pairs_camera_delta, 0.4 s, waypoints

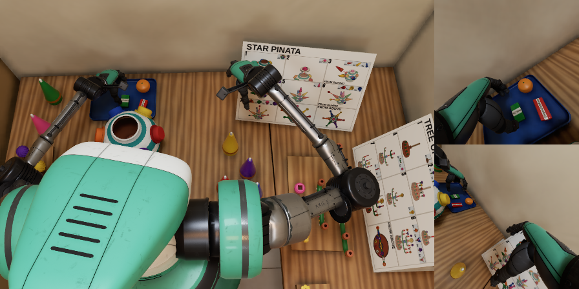R 63 -161 1161, 1 38 92, -36 -86 36, 96, tips 15 -12 123, 23 106 124, 6 106 125, -10 40 66, -21 39 60. L -341 -189 1413, 15 39 91, -3 92 -39, 65, tips 15 -7 125, 24 -87 126, 7 -87 126, -10 -40 66, -22 -39 59. Base. Camera 1312, 0 -38 -92

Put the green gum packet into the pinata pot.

R: position x=+0 y=+0 z=+1 rotation rx=+0.1 ry=-0.2 rz=+0.5 thumb thumb_x=+0 thumb_y=+0 thumb_z=+0 index index_x=+0 index_y=+0 index_z=+0 middle middle_x=+0 middle_y=+0 middle_z=+0 ring ring_x=+0 ring_y=+1 ring_z=+0 little little_x=+1 little_y=+0 little_z=+0 | L: position x=-2 y=+19 z=+46 rotation rx=-0.1 ry=+0.0 rz=+0.0 grip=-4 thumb thumb_x=+0 thumb_y=-2 thumb_z=+0 index index_x=+0 index_y=+1 index_z=+0 middle middle_x=+0 middle_y=+4 middle_z=+0 ring ring_x=+0 ring_y=+0 ring_z=+0 little little_x=+0 little_y=+0 little_z=+0
